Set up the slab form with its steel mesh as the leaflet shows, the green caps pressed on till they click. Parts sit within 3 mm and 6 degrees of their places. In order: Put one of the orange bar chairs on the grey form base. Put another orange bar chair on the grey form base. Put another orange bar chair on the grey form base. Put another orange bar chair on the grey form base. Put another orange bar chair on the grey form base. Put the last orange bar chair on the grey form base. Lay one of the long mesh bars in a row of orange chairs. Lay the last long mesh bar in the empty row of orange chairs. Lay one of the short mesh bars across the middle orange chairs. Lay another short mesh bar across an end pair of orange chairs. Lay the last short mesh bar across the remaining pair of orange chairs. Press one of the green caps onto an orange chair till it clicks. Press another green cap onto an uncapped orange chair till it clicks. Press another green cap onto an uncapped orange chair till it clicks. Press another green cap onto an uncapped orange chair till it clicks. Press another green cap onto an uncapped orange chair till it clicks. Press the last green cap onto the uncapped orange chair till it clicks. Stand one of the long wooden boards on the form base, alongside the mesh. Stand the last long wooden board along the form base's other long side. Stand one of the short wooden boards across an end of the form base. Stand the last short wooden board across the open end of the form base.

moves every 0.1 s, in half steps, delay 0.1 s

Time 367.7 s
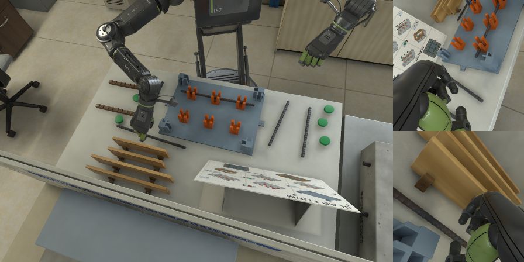C563 R427721357485599505465499406016t517524606i518567608m506543575r490540566l478539559e396668440 L586682406500600501582499557012t517472607i518434608m507457574r490460566l478461560e645659476

Rt500502500i500499500m500501500r500500501
Rt500503499i500498499m500500499r499500500l501500500
Rt501502500i500501500m500500501r500500501
Rt500501500
Ri500501501
hold
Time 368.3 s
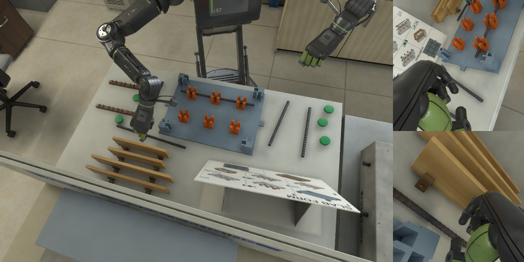C563 R427721357485599505465499406012t517528606i518566608m506543575r490540566l479539559e396668440 L586682405500600501582499557012t517472607i518434608m507457574r490460566l478461560e645659475

hold
R500512500
R500528497
R498536496t500504499i500496498m500500499r500500499
R499532494t500504500i500495500r499500500
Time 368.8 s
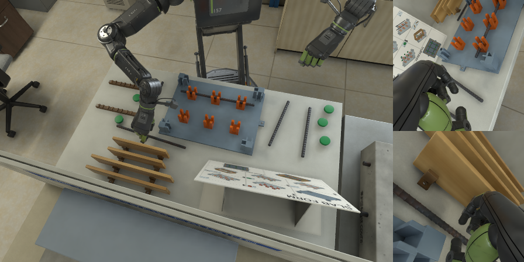C563 R427725357485599505465500406012t517528606i518566608m506543575r490540566l479539559e397669439 L586682405500600501582499557012t517472607i518434608m507457574r490460566l478461560e645659475

R498526496t500504500
R498516499i500496501
Rt500502501i500495500m500500501
Ri500495500r501500500
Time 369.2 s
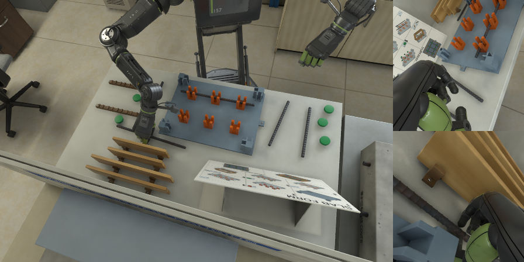C563 R427730356485599505465499406005t517532606i518561608m506543574r490540566l479539559e398671439 L586682405500600501582499557012t517472607i518434608m507457574r490460566l478461560e645659475

Rt500497500i500495500
Rt500498499i500499500
Rt501508496i501494497m500501498r500500498l500500499
Rt502517492i503487492m500500497r500500497l500500497
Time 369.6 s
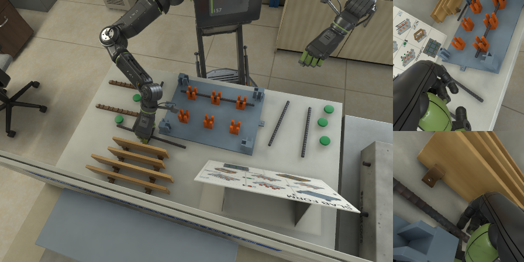C563 R427730356485599505465499406004t517531606i519557607m506543574r491540566l479539559e398671439 L586682405500600501582499557012t517472607i518434608m507457574r490460566l478461560e645659475

Rt503521488i504483488m500500497
Rt503519490m500500497r500500497l501501497
R500498503t502519490i504481488m500500497r500500497
R500486503m500500497l501501498
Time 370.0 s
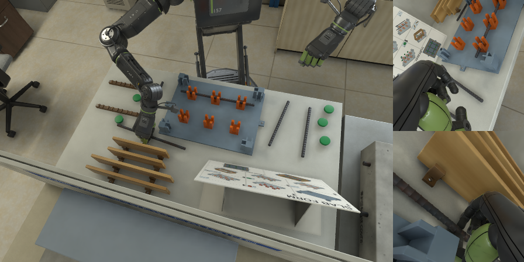C563 R427730356485599505465499406000t518535605i519557607m506543570r491540562l479540556e398671439 L586682405500600501582499557012t517472607i518434608m507457574r490460566l478461560e645659475

R500470503m500500497r500500497l500500498
R500442500t502517490i504483488m500500497l500500498
R503420500t503519489i504481486m500500497r499500497l500500498
R519406504500498500500m500500497r499501498l500501498
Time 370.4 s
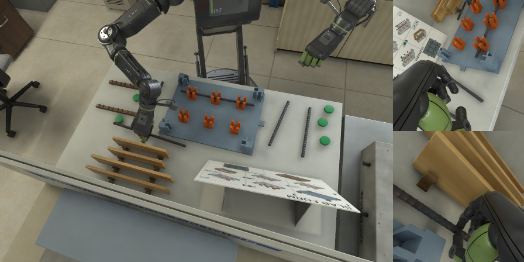C563 R427723356485599505465499406000t517535606i519556608m506543567r491540559l479540553e397669439 L586682405500600501582499557012t517472607i518434608m507457574r490460566l478461560e645659476

R539406511500498497500e507472483
R563420516500498497500m500501498r500501499l500501499e512474477
R579436520498498499500
R591454524500496500500m500501499r500501499l500501499
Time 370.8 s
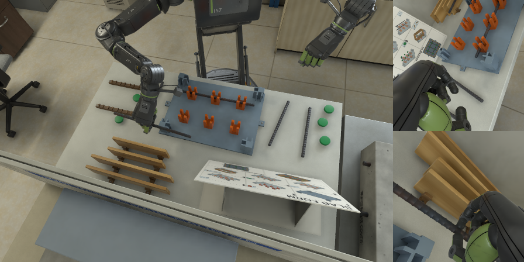C563 R437705358486599504467499406000t517535606i519556608m506544564r490541557l478541552e398664436 L586682405500600501582499557012t517472607i518434608m507457574r490460566l478461560e645659476

R596466525501496498500
R597478526
R600486528500498497500i504481485r500502499 L499498502
R600494528
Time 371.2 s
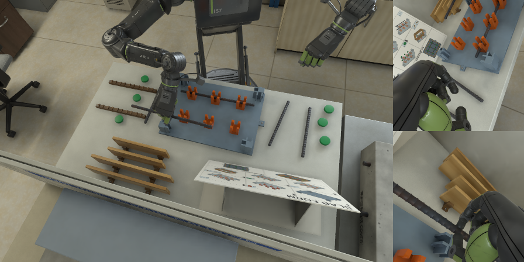C563 R458700363487599504469500405000t517535606i519556608m506545563r490542556l478542551e406664427 L586682405500600501582499557012t517472607i518434608m507457574r490460566l478461560e645660475

R597504526500496497500e561506457
R591518524e556508464
R578526522500498497500
R550534516500498497500
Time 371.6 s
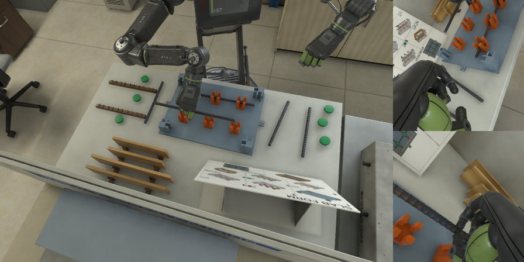C563 R478702368488599504471500404000t517535606i519556608m506545563r490543556l478542551e418665418 L587682405500600501582499557012t517472607i518434608m507457574r490460566l478461560e645659475

R526532509
R506520505
hold
hold
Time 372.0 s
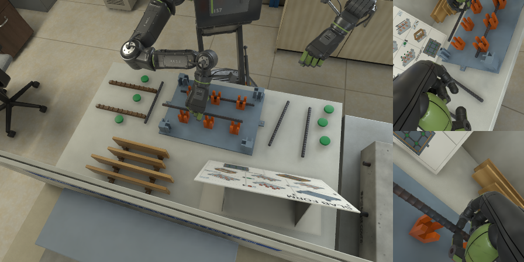C563 R484708369489599503471500404000t517535606i519556608m506545563r490543556l478542551e424670416 L587682405500600501582499557012t517472607i518434608m507457574r490460566l478461560e645659475

R499496502
R499498502
R499504502
R497512500500500497500
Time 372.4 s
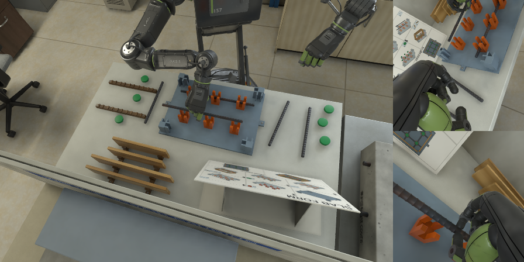C563 R484708369489599503471500404000t517535606i519556608m506545563r490543556l478542551e423670416 L587682405500600501582500557012t517472607i518434608m507457574r490460566l478461560e645659475

R497518500
R497522500500502497500
R499524502
R498526503
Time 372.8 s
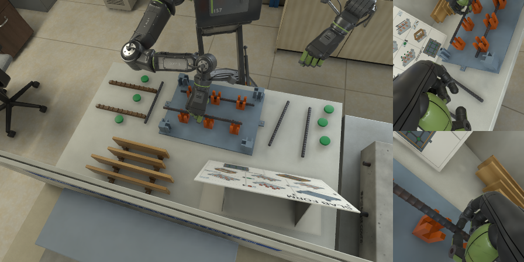C563 R484713369491600503471500404000t517535606i519556608m506545563r490543556l478542551e423672417 L587682405500600501582500557012t517472607i518434608m507457574r490460566l478461560e645659475

R499528502498500499500
R499530502
R499530502
R499526502
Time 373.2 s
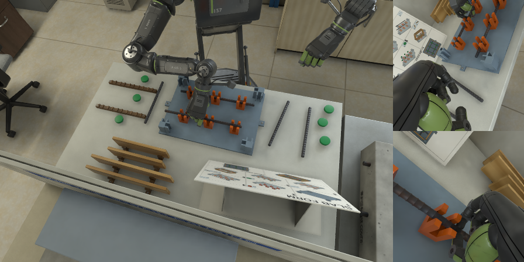C563 R484720369491600503471500404000t517535606i519556608m506545563r490543556l478542551e423675418 L587682405500600501582500557012t517472607i518434608m507457574r490460566l478461560e645659475

R499516502
hold
hold
hold
Rt501509495i502489493
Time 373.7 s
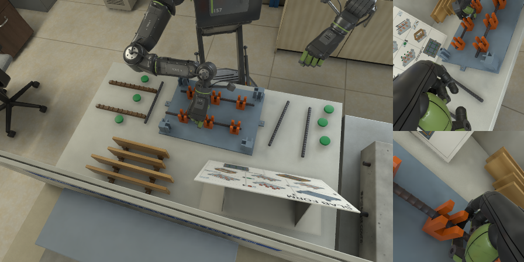C563 R484723369491600503471500404000t517535606i519556608m506545563r490543556l478542551e423677419 L587682405500600501582500557012t517472607i518434608m507457574r490460566l478461560e645659475

Rt500500501i500499500
Rt500498500i500502500
Rt500496501i500504500
Rt500493501i499508500m500499503r500499502l500499501
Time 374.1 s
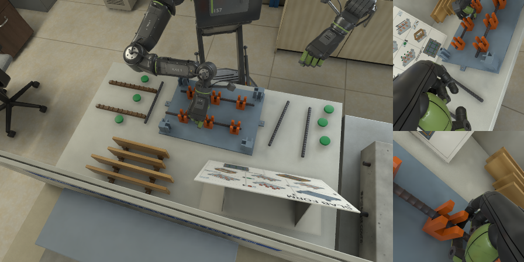C563 R484723369491600503471500404003t517533606i519558608m506545563r490543556l478542551e423677419 L587682405500600501582500557012t517472607i518434608m507457574r490460566l478461560e645659475

Rt500493501i499508499m500500506r500497503l501497503
Rt500498500i499505500m500500506r500499505l500499504
Ri499501500m500500506r500499503l500499503
R496498502499500502500i500499500m500499505r500501505l500499506
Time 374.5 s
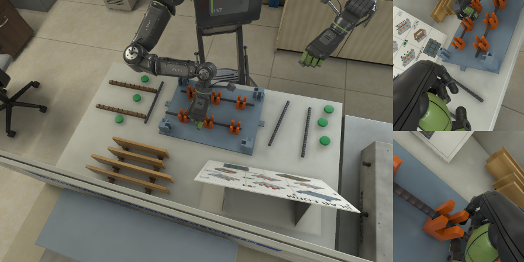C563 R484723369491600503471500404013t517527607i518566608m506544569r490541560l478540554e423677419 L587682405500600501582500557012t517472607i518434608m507457574r490460566l478461560e645659475

R493498503500500503500m500499504r500499505
R486496505503498510500r500499505
R477496508505498516500r500500502e499484494
R470498510506498519500r500500501
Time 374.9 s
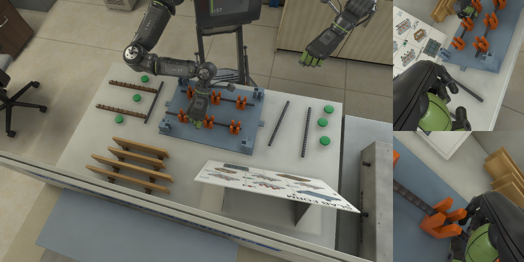C563 R482723370486599504472500404011t517528607i518565608m506543573r490540566l478539559e423677419 L587682405500600501582500557012t517472607i518434608m507457574r490460566l478461560e645659475

R469498509505498521500
R474498508504498518500t500505500i500495500m500500501
R485498507503498510500
R493498503502500504500i500495500
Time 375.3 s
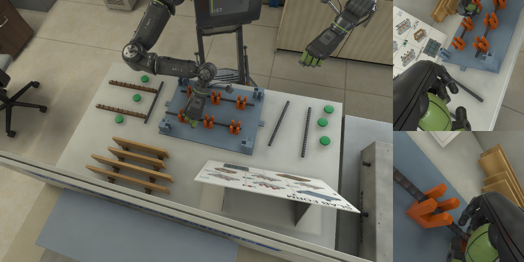C563 R476723372473596507473500404007t517531607i518563608m506543574r490540566l478539559e423674418 L587682405500600501582500557012t517472607i518434608m507457574r490460566l478461560e645659475

Ri500495500
Rt500498500i500495500
Rt500496499i500495500
Rt500501499i500499499m500501500
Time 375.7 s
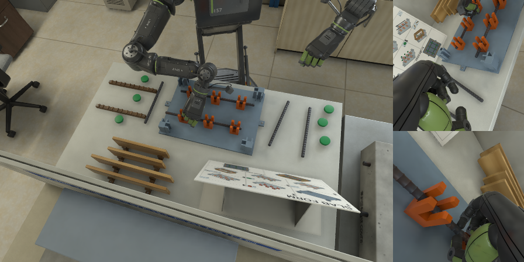C563 R475723372472596508473500404004t517532607i518558608m506543574r490540566l478539559e423674418 L587682405500600501582500557012t517472607i518434608m507457574r490460566l478461560e645659475

Rt501506498i501496497m500500498r500500498l501501498
R503498502t501510496i501493495m500500497r500500497
R510498500m500500497l501501497
R520498497t501509496i502491495m500500497r500500497
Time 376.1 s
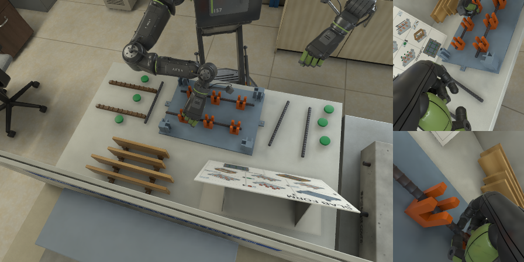C563 R476723372472596508473500404001t517534606i519557607m507543572r490540564l479540558e423674418 L587682405500600501582500557012t517472607i518434608m507457574r490460566l478461560e645659475

R526498494m500500497r500500497l500500498
R525498493m500500497l500500498
R521498495m500500497r500500497l500500498
R513498499
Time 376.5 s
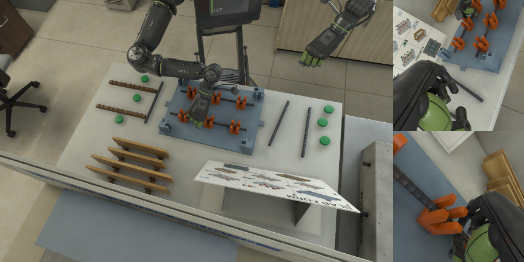C563 R481723370472596508473500404001t518535606i519557607m507543568r490540561l479540555e428675416 L587682405500600501582500557012t517472607i518434608m507457574r490460566l478461560e645659475

R504498501m500500497r500501497l500501498
hold
Rm500500497r499501498l500501498
hold
hold
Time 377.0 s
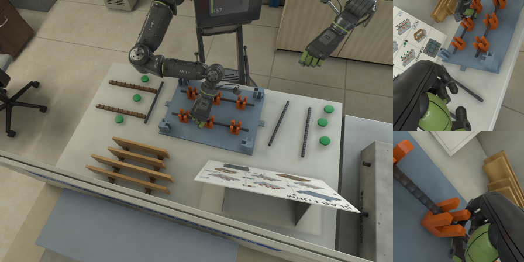C563 R482723370472596508473500404001t518535606i519557608m507543564r490541557l478541552e429675415 L587682405500600501582500557012t517472607i518434608m507457574r490460566l478461560e645659475

Rm500501499r500501499l500501499
R497500500
hold
hold
R497498500t501506498i501493497r500501500
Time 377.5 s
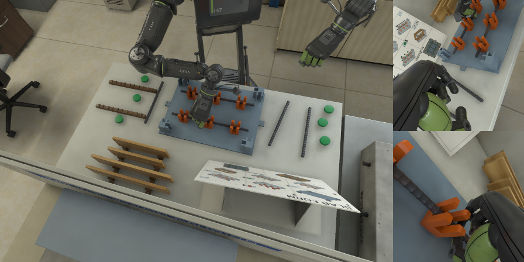C563 R482723370472596508473500404001t518535606i519557607m507544563r490542556l478542551e429675415 L587682405500600501582500557012t517472607i518434608m507457574r490460566l478461560e645659475

Rt500502499i500497499r500501500
Rt500499500i500501500r500499500
R498498503t500497500i500503500r500499500
Rt500495500i500505499
Rt500492502i499509500m500499505r500499504l501498502
R497498500t500496501i499507500m500500506l500499503
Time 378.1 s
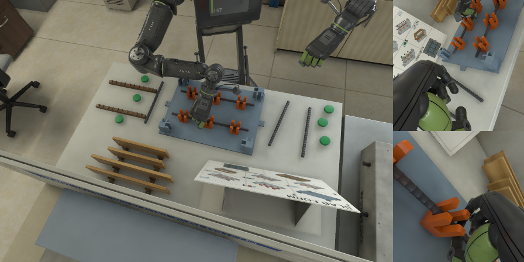C563 R482723370472596508473500404006t518531606i519560608m507544563r490542556l478542551e429675415 L587682405500600501582500557012t517472607i518434608m507457574r490460566l478461560e645659475

Rt500499500i499504500m500501507r500499507l501498506
R499494502i499500500m500500506l500499503 L498498499498502499500t500501500
R499478502m500499505r500500504l501498503 L499496484497512498500
R499458502500498500500l500499503 L500494466494524495500
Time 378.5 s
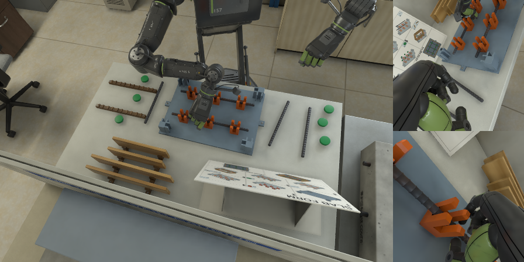C563 R482723370472596508473500404013t518528607i518567608m507544571r490540563l479540556e429675415 L587682405500600501583500556012t517472607i518434608m507457574r490460566l478461560e645659475

R496432502498494499500r500500502e489464495 L502494440492530494500
R493412507500486497500 L503496421491532496500
R481400516499476494500 L504500406491532496500e457506412
R466400527500470493500 L504506402491532496500e452498413
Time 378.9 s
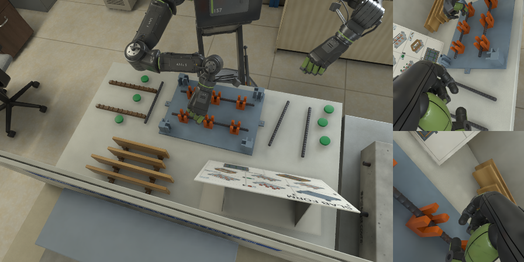C563 R482710370473596506478500403012t518528606i517566608m507543574r490540566l478539559e427668414 L588681393502600495592500538013t517473607i518434608m507457574r490460566l478461560e640662462

R448412541500466493500 L503518404490532497500
R435424552500464493500 L504536406490532497500
R424440561500466493500 L504556416490530497500
R417452563501466491500 L504572429488530499500
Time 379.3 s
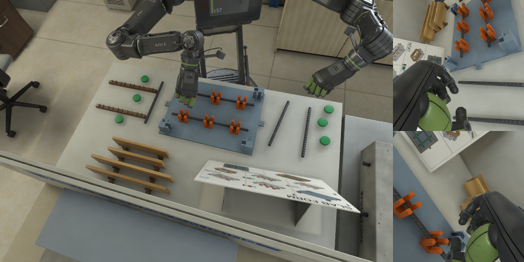C563 R472691378477597499502500400012t518528606i517566608m507543574r490540566l478539559e410660423 L589686371502599488599500515013t517473607i518434608m507457574r490460566l478461560e629662445

R413464565503466492500 L506588447488530499500
R412474567503466492500 L505596462488530499500
R412480570503464492500 L505598476488530499500
R411486569503464492500 L502594487487532501500
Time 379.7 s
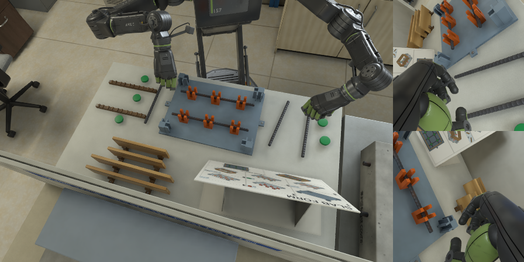C563 R454683391483598495527499404012t518528606i517566608m507543574r490540566l478539559e389655449 L590703358498598481600500493013t517473607i518434608m507457574r490460566l478461560e618667435

R411488569506466492500 L501578496489530502500
R411492569506466492500e488472659 L500556500492524501500
R410494566505466494500 L502530501496514499500
R410496566503464492500
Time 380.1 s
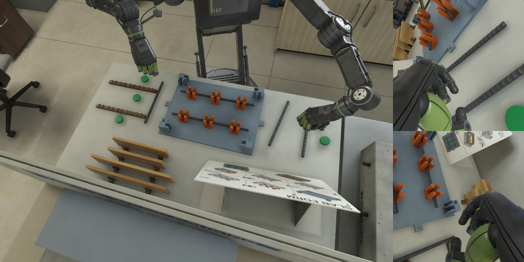C563 R435681406490599494551500414012t518528606i517566608m507543574r490540566l478539559e380648486 L589720356492597475596501472013t517473607i518434608m507457574r490460566l478461560e611672431

R412498567505464494500
R414500568506464495500
R415502567506464495500
R418502562506464495500
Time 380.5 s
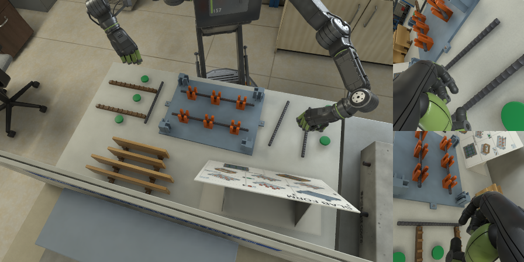C563 R416680420496600495571499429012t518528606i517566608m507543574r490540566l478539559e384647509 L590722356492596475595500470013t517473607i518434608m507457574r490460566l478461560e610673430

R432502552507462497500e503512507
R449500540507464497500e496512492 Le503496502
R474500523506478499500
R493498507 L502498501499500502500
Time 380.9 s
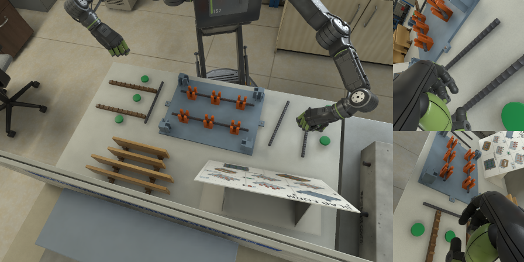C563 R401681431501600498587498450012t518528606i517566608m507543574r490540566l478539559e385650513 L589722356492597475595500470013t517473607i518434608m507457574r490460566l478461560e610673430

hold
hold
hold
hold
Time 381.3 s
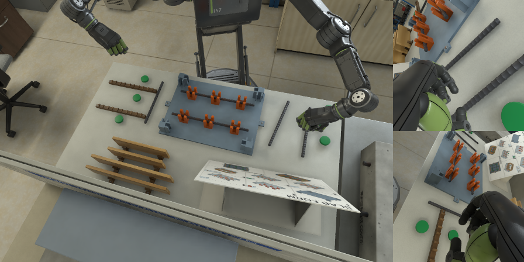C563 R400681432501600499588499453012t518528606i517566608m507543574r490540566l478539559e385649512 L589722356492596474595500470013t517473607i518434608m507457574r490460566l478461560e610672431

R503498502 L503498500
hold
hold
L500498500
hold
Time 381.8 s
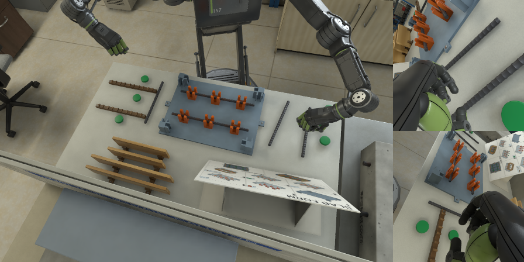C563 R400681432501600499588499453012t518528606i517566608m507543574r490540566l478539559e385649512 L590722356492596474595500470013t517473607i518434608m507457574r490460566l478461560e610672430

hold
L502514504
L502528504498500499500t500499500i500501500
L502536504t500496498i500504498m500500499r500500499l501500499
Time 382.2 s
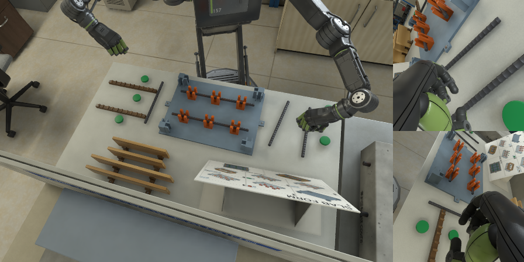C563 R400681432501600499588499453012t518528606i517566608m507543574r490540566l478539559e385649512 L589723356492596474595500470013t517473607i518434608m507457574r490460566l478461560e610672430

L502532501t500495500i500505500m500499500r499500500l501500500
L502526501i500505500
L502514501i500504501r500500501
L502506501t500498500i500505500
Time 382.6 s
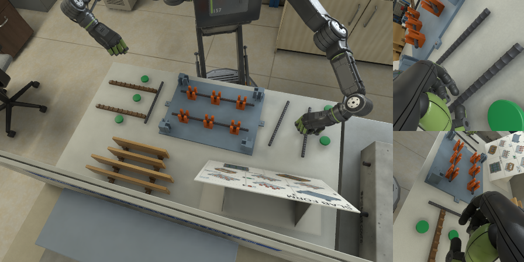C563 R400681432501600499588499453012t518528606i517566608m507543574r490540566l478539559e385649512 L589730356492596474595499470006t517469606i518438608m507456574r490460566l479461559e608675430

R503498502 Lt500498500i500505500
L503502502t500497500i500505501
Lt501497498i501503498m500500499r500500499
Lt502489493i502510493m500500497r500500497l500500498
